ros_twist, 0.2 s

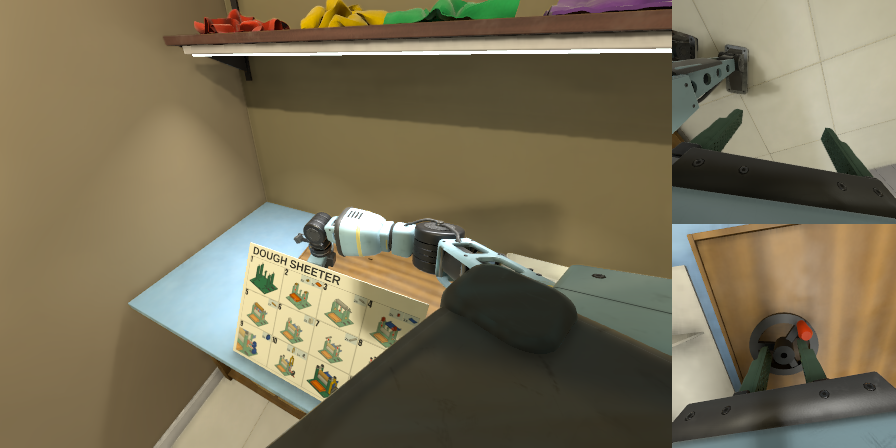R 542 -296 855, -1 0 -100, 61 -80 0, 37. L 13 323 417, -1 0 -100, 2 100 0, 110. Base. Camera 100 -49 1447, 67 -46 -59, -57 -82 0

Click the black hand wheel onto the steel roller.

right_twist: {linear: {x: 0.000, y: 0.000, z: 0.000}, angular: {x: 0.00, y: 0.00, z: 0.00}}
right_gripper: {position: 0.000}
left_twist: {linear: {x: 0.000, y: 0.000, z: 0.000}, angular: {x: 0.00, y: 0.00, z: 0.00}}
left_gripper: {position: 0.110}
cmd_vel: {linear: {x: 0.000, y: 0.000}, angular: {z: 0.00}}
